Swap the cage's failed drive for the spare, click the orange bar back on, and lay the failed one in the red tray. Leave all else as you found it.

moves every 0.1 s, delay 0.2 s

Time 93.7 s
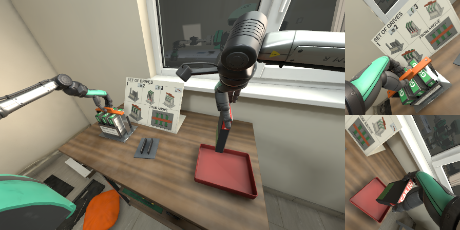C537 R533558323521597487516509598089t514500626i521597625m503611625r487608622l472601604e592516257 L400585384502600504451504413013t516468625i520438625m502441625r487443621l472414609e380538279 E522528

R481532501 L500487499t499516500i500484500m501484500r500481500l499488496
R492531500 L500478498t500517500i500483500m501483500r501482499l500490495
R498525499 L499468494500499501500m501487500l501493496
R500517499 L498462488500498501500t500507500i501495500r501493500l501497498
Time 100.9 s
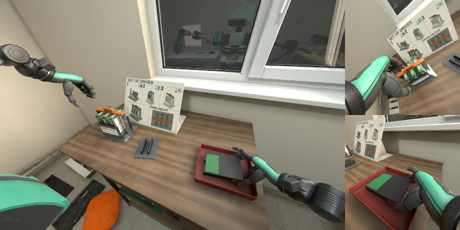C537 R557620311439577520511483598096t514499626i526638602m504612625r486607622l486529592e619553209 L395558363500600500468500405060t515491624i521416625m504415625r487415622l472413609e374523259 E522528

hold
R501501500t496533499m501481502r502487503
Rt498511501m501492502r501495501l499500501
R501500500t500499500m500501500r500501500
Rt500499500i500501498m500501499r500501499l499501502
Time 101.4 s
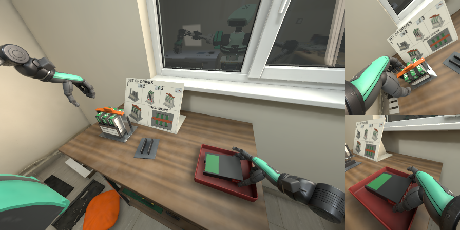C537 R557621311439577521511483598096t514500626i526638602m504612625r486607622l489525585e619553209 L395558363500600500468500405060t515491624i521416625m504415625r487415622l472413609e374523259 E522528

R501499500t500499500i500502497m500502499r500502499l497501502
R502498500t501500500i500503496m500502498r500502498l497501501
R502495500t501493498i498500500m500505496r501504497l494512510
R501486500499501498500t501482492i497495504m500503496r501506496l489536520
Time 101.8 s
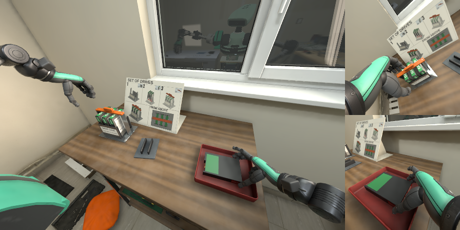C537 R557620311440577521512483598096t514496625i526639600m504614624r486610621l489526587e618553209 L395558363500600500468500405060t515491624i521416625m504415625r487415622l472413609e374523259 E522528

R499475500498501495500t501482492i497491507m500501498l486550519
R496464498497500490500t500489494i497490507r501503498l490550511e504481497
R494456496495500486500t500497498i498492506m500499500l497529503e504477499
R492456493494501484500i499493505m500499500l499518499
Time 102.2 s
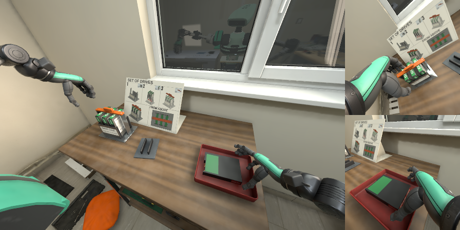C537 R557613311444580520512484598096t515480618i523633605m504617620r487615617l475566608e619551208 L395558363500600500468500405060t515491624i521416625m504415625r487415622l472413609e374523259 E522528

R490458492493502483500i500494505l499512498
R490462492493502483500i500495505l500514496
R491465493494501484500i500495504l500512494
R493473494495500487500i500495504l500511494
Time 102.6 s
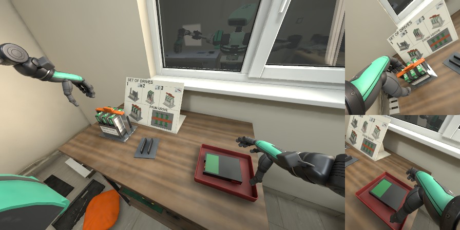C537 R555596308464592513511490599096t515479618i521625611m504616620r487616617l473594607e620543208 L395558363500600500468500405060t515491624i521416625m504415625r487415622l472413609e374523259 E522528

R495481495496500491500i500495503l499513491
R497489497498500495500i500495503
R499496499i500495503
hold
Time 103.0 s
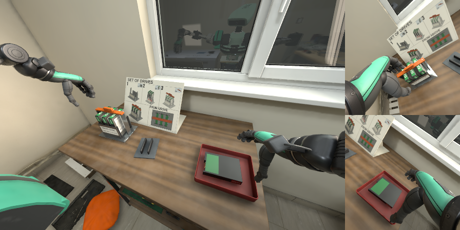C537 R553586305480598508511494599096t515479618i521619616m504616620r487616617l473607600e620538214 L395558363500600500468500405060t515491624i521416625m504415625r487415622l472413609e374523258 E522528

hold
Rl499504497
hold
R499500501
hold
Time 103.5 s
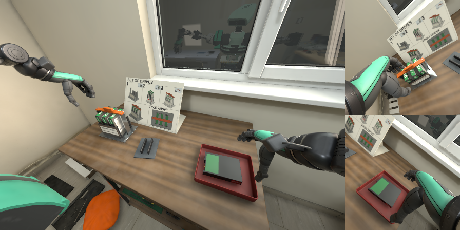C537 R553585305481598507511495599096t515479618i521615618m504616620r487616617l473609599e619537215 L395558363500600500468500405060t515491624i521416625m504415625r487415622l472413609e374523258 E522528

hold
hold
hold
hold
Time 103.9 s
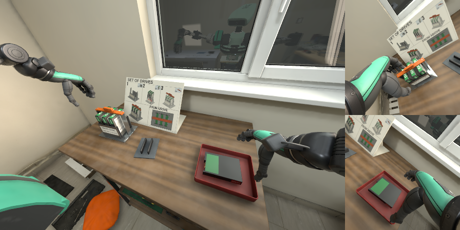C537 R552585305481598507511495599096t515479618i521615618m504616620r487616617l472611597e619537216 L395558363500600500468500405060t515491624i521416625m504415625r487415622l472413609e374523258 E522528

hold
hold
hold
hold
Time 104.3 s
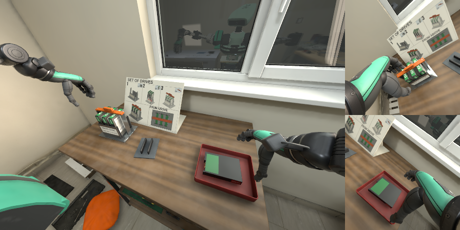C537 R552585305481598507511495599096t515479618i521615618m504616620r487616617l472611597e619537216 L395558363500600500468500405060t515491624i521416625m504415625r487415622l472413609e374523258 E522528

hold
hold
hold
hold
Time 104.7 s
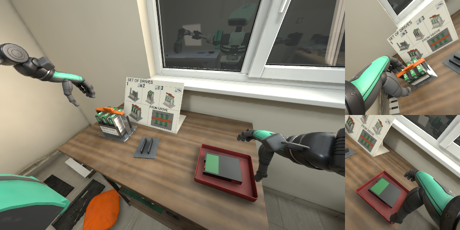C537 R552585305481598507511495599096t515479618i521615618m504616620r487616617l472611597e619537216 L395558363500600500468500405060t515491624i521416625m504415625r487415622l472413609e374523258 E522528

done
